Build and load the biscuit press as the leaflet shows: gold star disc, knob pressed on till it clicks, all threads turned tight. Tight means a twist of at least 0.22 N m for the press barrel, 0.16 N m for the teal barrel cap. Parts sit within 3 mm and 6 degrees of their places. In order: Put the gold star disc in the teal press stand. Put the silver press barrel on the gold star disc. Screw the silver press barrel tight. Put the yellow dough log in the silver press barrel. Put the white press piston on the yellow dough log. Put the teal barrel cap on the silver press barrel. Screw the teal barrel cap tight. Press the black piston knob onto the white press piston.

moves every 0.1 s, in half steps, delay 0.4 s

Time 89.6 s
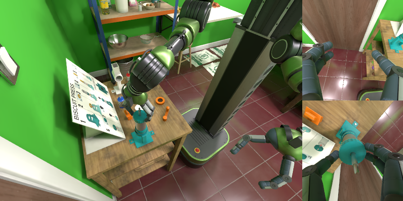C549 R489614332510599495588489453050t500465645i512532646m488533647e543546402 L571603280426557465457500590082t500550646i512451647m488451647e631562369

R502498505501660498500
R502498505501660498500
R501498503501660498500
R501498503499660497500t500512498i500488497
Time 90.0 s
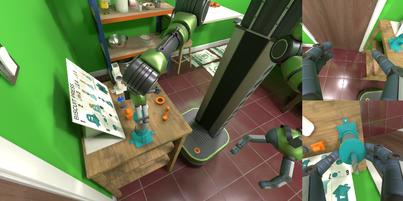C549 R489614332503599489532489406050t500465645i512532646m488532647e537537393 L571603280426557465457500590082t500550646i512451647m488451647e631562369

R501498503499662497500
R502498501497662497500
R502498501497662497500
R502498501496662499500
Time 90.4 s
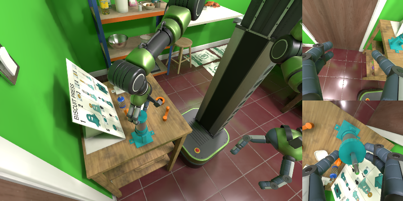C549 R489614332492599492441489420050t500465645i512532646m488532647e531531390 L571603280426557465457500590082t500550646i512451647m488451647e631562369

R502498501496662499500
R500498500496662499500
R500498500496662500500
R500498500496662500500
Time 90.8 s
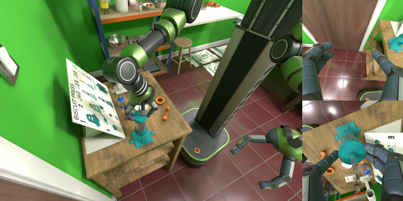C549 R489614332488599500401488492050t500464645i512531646m488532647e530535396 L571603280426557465457500590082t500550646i512451647m488451647e631562369

R500498500495662502500
R500498500495660502500
R498498499495656502500
R498498499495634502500
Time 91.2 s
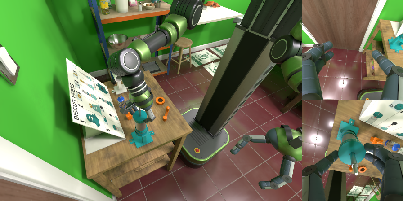C549 R489614332492599510429487570050t500464645i512531646m488532647e534544404 L571603280426557465457500590082t500550646i512451647m488451647e631562369

R498498499494606504500
R498498499494568504500
hold
R498498499499516502500
